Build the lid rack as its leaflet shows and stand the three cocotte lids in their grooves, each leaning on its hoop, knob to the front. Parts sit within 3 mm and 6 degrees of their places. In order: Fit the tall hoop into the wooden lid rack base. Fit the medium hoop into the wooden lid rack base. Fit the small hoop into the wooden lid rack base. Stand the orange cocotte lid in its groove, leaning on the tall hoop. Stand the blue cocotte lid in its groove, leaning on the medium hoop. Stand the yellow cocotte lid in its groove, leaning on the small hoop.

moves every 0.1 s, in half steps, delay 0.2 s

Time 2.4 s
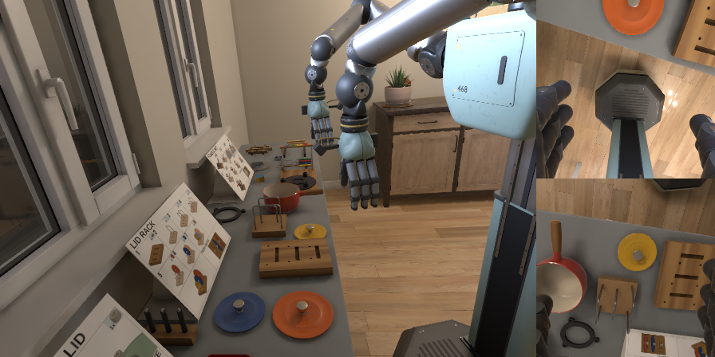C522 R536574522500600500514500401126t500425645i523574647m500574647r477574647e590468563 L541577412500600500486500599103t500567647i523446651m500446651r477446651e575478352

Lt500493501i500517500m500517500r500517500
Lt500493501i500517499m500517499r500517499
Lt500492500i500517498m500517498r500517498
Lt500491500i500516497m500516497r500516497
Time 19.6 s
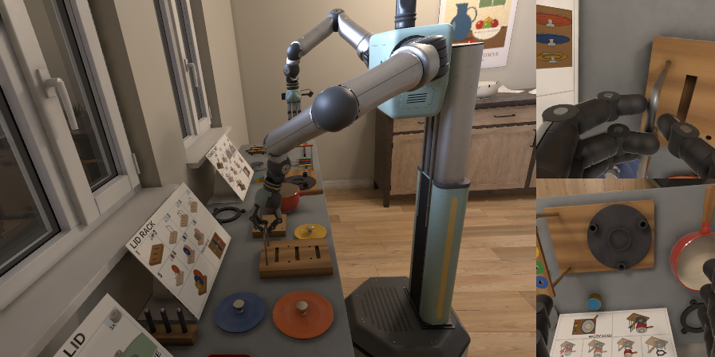C522 R522574625499600500493500400126t500425645i523574647m500574647r477574647e583468654 L477633475463593498593537496003t500537644i523507634m500516618r477507634e533529418

L504450522496528493500t500501500
L506470538496534493500t500501501
L508486552498536492500e478486531
L508496558498536492500
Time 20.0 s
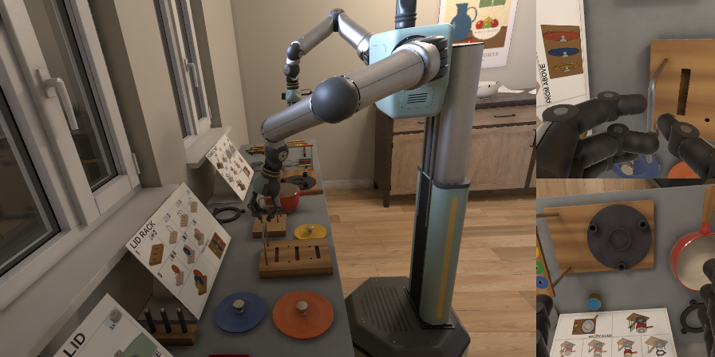C522 R522574625499600500493500400126t500425645i523574647m500574647r477574647e583468654 L477623478466594501593534482003t500537644i523507634m500516619r477507634e532523416

L508498558496534493500
L509500556498534494500
L509500556499534496500
L511502555499536496500
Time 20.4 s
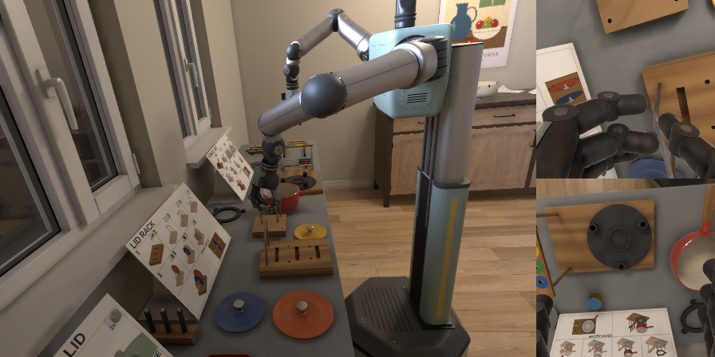C522 R522574625499600500493500400126t500425645i523574647m500574647r477574647e583468654 L479622491473596507586528457004t500538645i523507634m500516619r477507634e528522423

L510500557501536496500e479496543
L508500558501536496500
L508500556501534496500
L509502556503536497500
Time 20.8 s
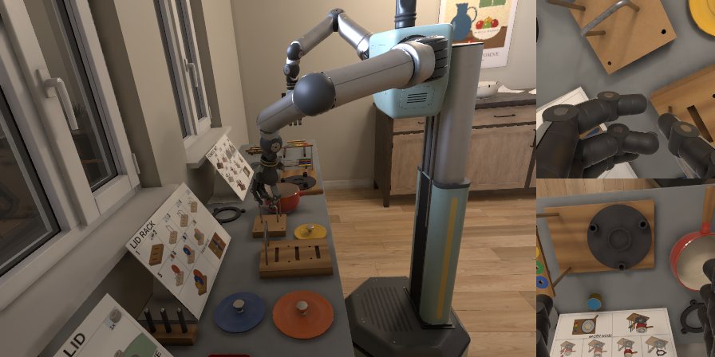C522 R522574625499600500493500400126t500425645i523574647m500574647r477574647e583467654 L481623504479597514572525436004t500538645i523507634m500516619r477507634e524521431

L509500556503536497500
L511500555504536499500
L509500556504534499500
L509500556504534499500e486496547
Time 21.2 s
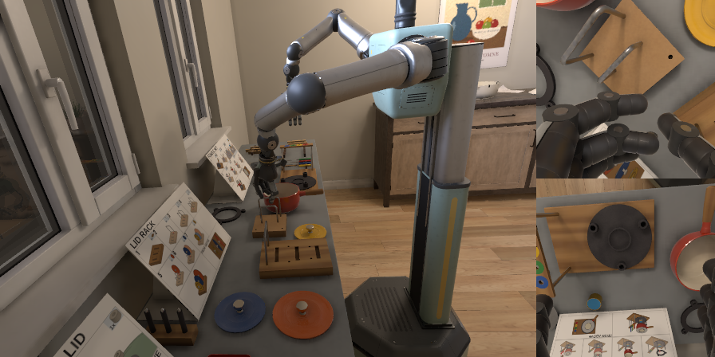C522 R522574625499600500493500400126t500425645i523574647m500574647r477574647e583467654 L482623517487597520553524418004t500538645i523507634m500516619r477507634e520522440

L510500557504536501500
L509500556504536501500
L509502554506534500500
L509504554506534500500
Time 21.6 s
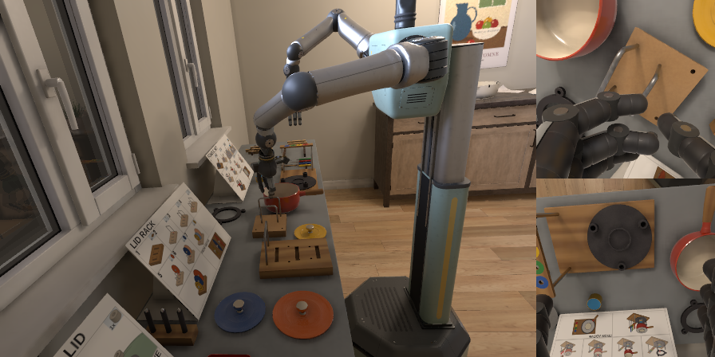C522 R522574625499600500493500400126t500425645i523574647m500574647r477574647e583468654 L484624530493596525529526408004t500538645i523507634m500516619r477507634e518521449

L510510551507534502500
L506526538509534502500
L504536522509532502500
L503524510505520503500
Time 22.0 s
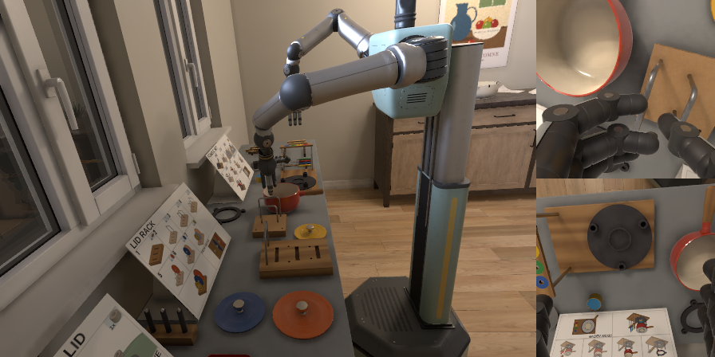C522 R522574625499600500493500400126t500425645i523574647m500574647r477574647e583468654 L486626542500595531504531405004t500538645i523507634m500516619r477507634e516523458

hold
hold
hold
L502506499502498499500
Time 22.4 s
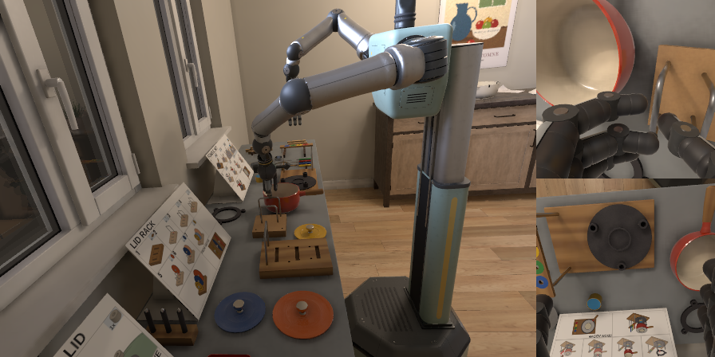C522 R522574625499600500493500400126t500425645i523574647m500574647r477574647e583468654 L486631544503594533492534406004t500538645i523507634m500516619r477507634e517526462

L502518499
L502526499500498500500e502512514
L502528499
L501526498
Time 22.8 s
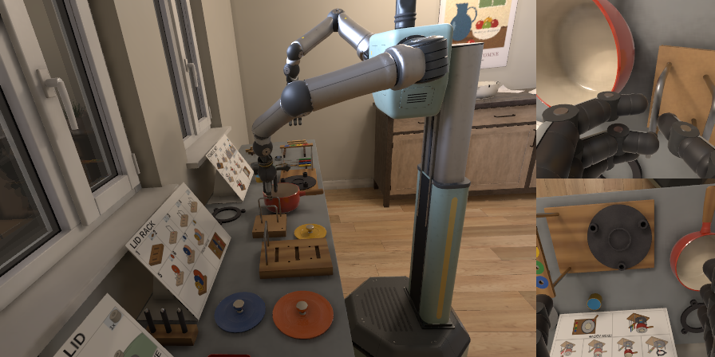C522 R522574625499600500493500400126t500425645i523574647m500574647r477574647e583468654 L486633544503594534493534406004t500538645i523507634m500516619r477507634e517527462

L503522497
L503512497
L501502498
hold
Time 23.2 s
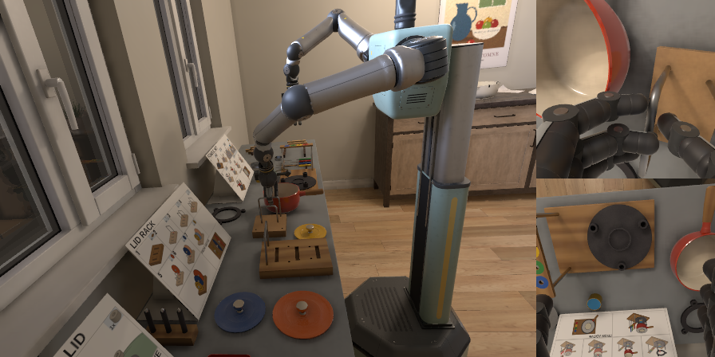C522 R522574625499600500493500400126t500425645i523574647m500574647r477574647e583468654 L486639544503594534493534406004t500538645i523507634m500516619r477507634e517530465

hold
Lt500490500
Lt500488501
Lt500482498
Lt500482497
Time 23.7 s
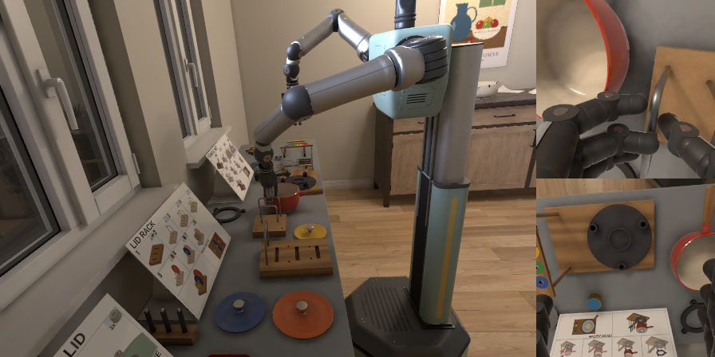C522 R522574625499600500493500400126t500425645i523574647m500574647r477574647e583468654 L486639544503594534493534406002t500536645i523507634m500516619r477507634e517531465

Lt500482496
Lt500482495
Lt500482494i500501500r500501500
Lt500481493r500503500
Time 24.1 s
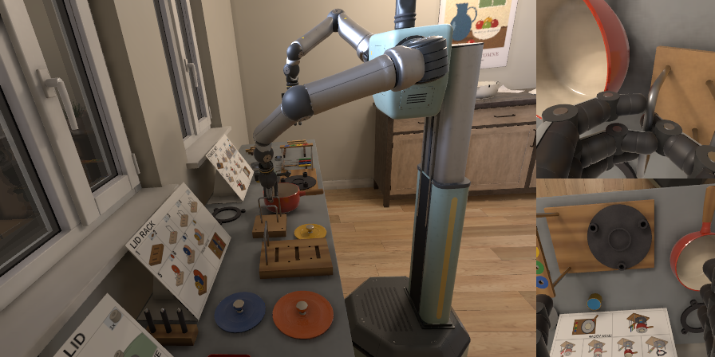C522 R522574625499600500493500400126t500425645i523574647m500574647r477574647e583468654 L486639544503594534493534406000t500521644i523506634m500515619r477506635e517531465

Lt500481492i500504498r500505498
Li500506497r500507496
Li500508495r500508494
hold
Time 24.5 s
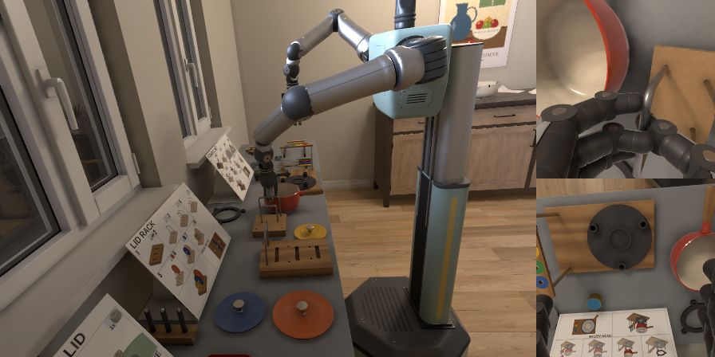C522 R522574625499600500493500400126t500425645i523574647m500574647r477574647e583468654 L486639544503594534493534406000t500517644i523505636m500512619r477506636e517531465

L501494498
L501476498
L501456498
L499438496
L496428495500496500500
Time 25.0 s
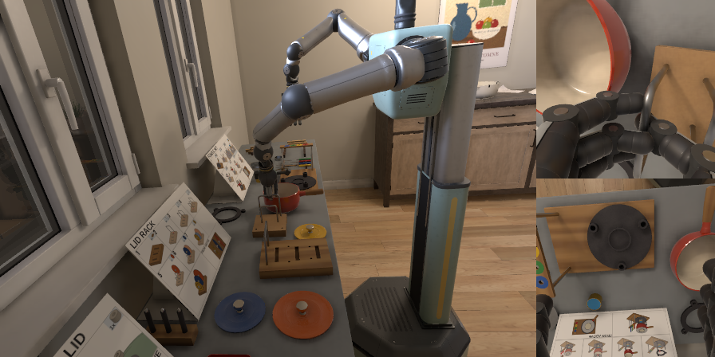C522 R522574625499600500493500400126t500425645i523574647m500574647r477574647e583468654 L486636544503594534493534406000t500517644i523506636m500512619r477506636e517530464

L485418490498486499500e496452487
L471414485495474497500e495448495
L464414481493466498500
L468420474493464498500
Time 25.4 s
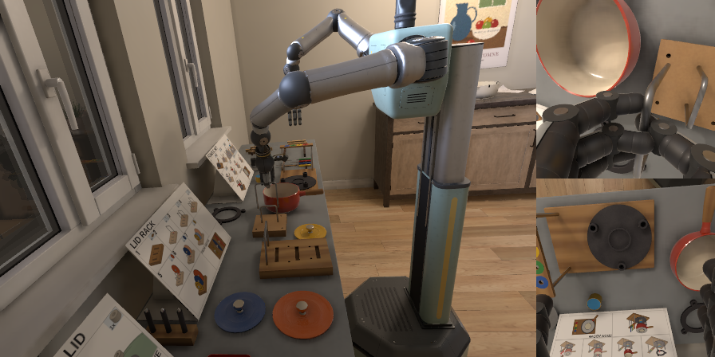C522 R522574625499600500493500400126t500425645i523574647m500574647r477574647e583468654 L483620543501594533500533406000t500517644i523506636m500512619r477506636e516521460

L476420461494464500500
L491426444496464499500
L506434432496464499500
L516442425496464499500e515464442
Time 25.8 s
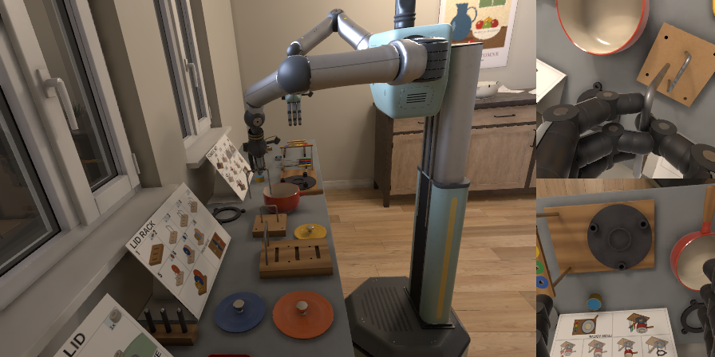C522 R522574625500600500493500400126t500425645i523574647m500574647r477574647e583468654 L476603536493596528526529408000t500517644i523506636m500512619r477506636e516511456

L524448423496464499500
L530458421496466501500
L530470417498464501500
L531482412498464501500
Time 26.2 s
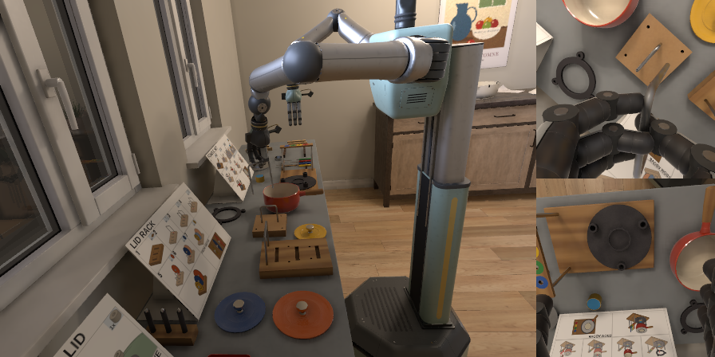C522 R522574625499600500493500400126t500425645i523574647m500574647r477574647e583468654 L480591520486597522551526418000t500517644i523506636m500512619r477506636e520504441

L533500412498464501500
L532518416499464502500e533510439
L530538421499464502500e532520443
L525552428501464504500e529528454
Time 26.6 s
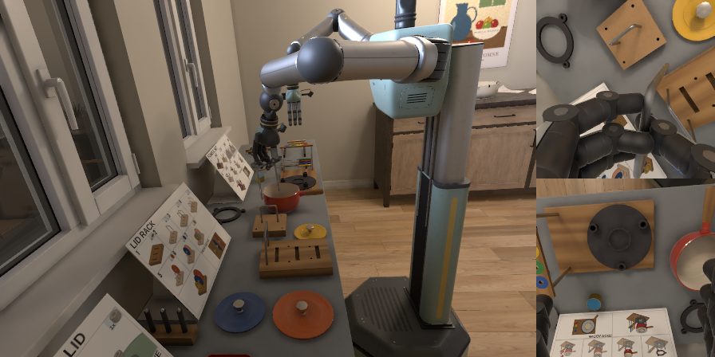C522 R522574625499600500493500400126t500425645i523574647m500574647r477574647e583468654 L486589501479596517571526435000t500517644i523506636m500512619r477506636e527503425

L521564436501464504500e526532461
L519570443501464504500
L518574447502464506500
L519576449504464507500
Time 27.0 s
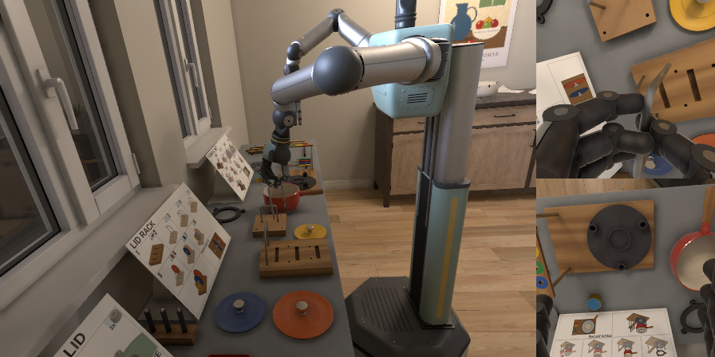C522 R522574625499600500493500400126t500425645i523574647m500574647r477574647e583468654 L491601486473596511586529457000t500517644i523506636m500512619r477506636e534508413

L517578450504464507500
L515576456504466507500
L512570470504470507500e511536495
L509556481504476505500e504526501
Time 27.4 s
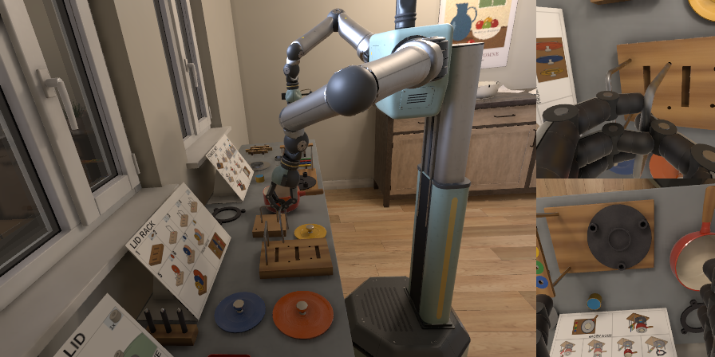C522 R522574625499600500493500400126t500425645i523574647m500574647r477574647e583468654 L494618475467594505593534483000t500517644i523506636m500512619r477506636e539518407

L504530493501488504500
hold
L502498499500500500500
hold
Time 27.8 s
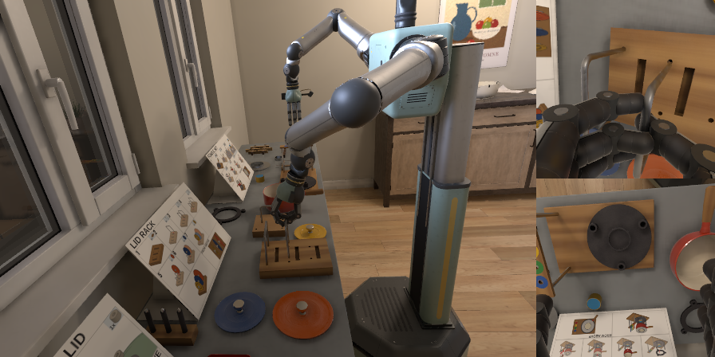C522 R522574625499600500493500400126t500425645i523574647m500574647r477574647e583467654 L495628471463593501593537496000t500517644i523506636m500512619r477506636e541525407

L502500499
L502510501501500502500
L502520501501498504500
L502520501
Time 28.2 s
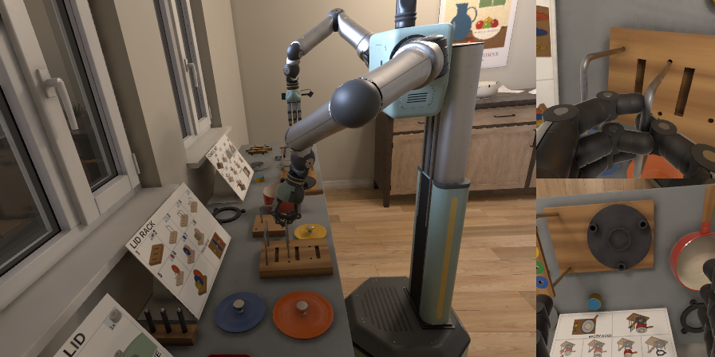C522 R522574625499600500493500400126t500425645i523574647m500574647r477574647e583467654 L495629472463593501593537497000t500517644i523506636m500512619r477506636e541525407

L502516501
hold
L502500499
hold
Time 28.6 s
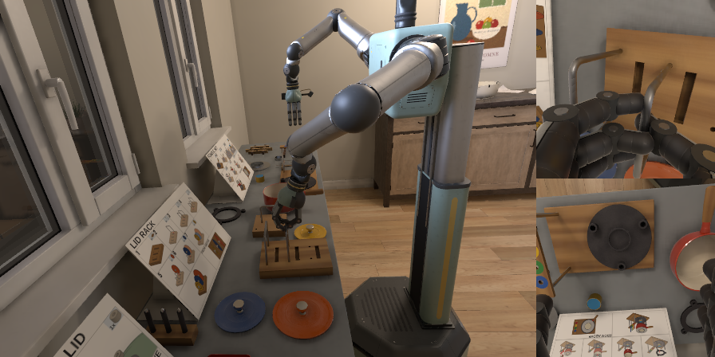C522 R522574625499600500493500400126t500425645i523574647m500574647r477574647e583467654 L495633472462592501592538497000t500517644i523506636m500512619r477506636e541528407

hold
L502506499
L502516499
L502520499
L504516499
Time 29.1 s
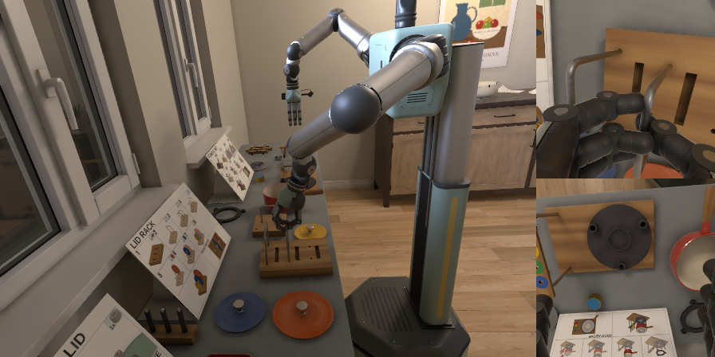C522 R522574625499600500493500400126t500425645i523574647m500574647r477574647e583467654 L495634472462592501592538498000t500517644i523506636m500512619r477506636e541528407

L502508499
L502502499
hold
hold
